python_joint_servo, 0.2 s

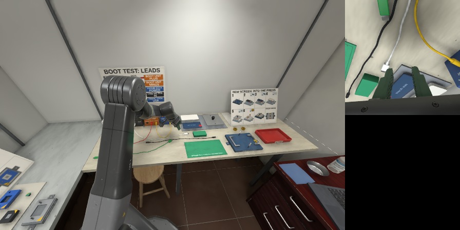R joints 69 49 77 -24 37 55, 186 -639 77, -11 -39 -92, 96 -29 1, 32. Torso joints 460. Base. Camera -124 -77 666, 43 -68 -60, -85 -53 0
arm.servo_j([1.199, 0.847, 1.345, -0.413, 0.654, 0.959])
arm.gripper.move(0.032)
torso.move(0.460)
base.move(0.000, 0.000, 0.000)

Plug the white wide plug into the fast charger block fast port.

arm.servo_j([1.244, 0.875, 1.312, -0.449, 0.687, 1.053])
